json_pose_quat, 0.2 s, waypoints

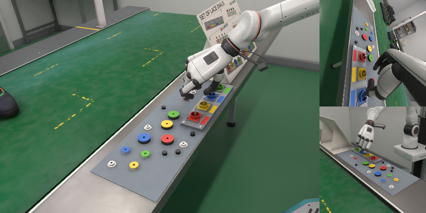R 646 142 45, 36 -16 -92, 43 90 1, 22, tips 24 36 155, 24 97 156, 9 62 103, -14 58 88, -31 57 80. Camera 183 839 551, 57 -61 -55, -76 -65 -6
{"arm": {"position": [0.646, 0.142, 0.045], "rotation": [0.197, 0.219, 0.955, -0.040], "gripper": 0.022, "thumb": [0.024, 0.036, 0.155], "index": [0.024, 0.097, 0.156], "middle": [0.009, 0.062, 0.103], "ring": [-0.014, 0.058, 0.088], "little": [-0.031, 0.057, 0.080]}}

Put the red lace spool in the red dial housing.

{"arm": {"position": [0.676, 0.135, 0.046], "rotation": [0.123, 0.245, 0.962, -0.017], "thumb": [0.023, 0.036, 0.155], "middle": [0.009, 0.061, 0.105], "ring": [-0.014, 0.058, 0.091], "little": [-0.030, 0.057, 0.082]}}
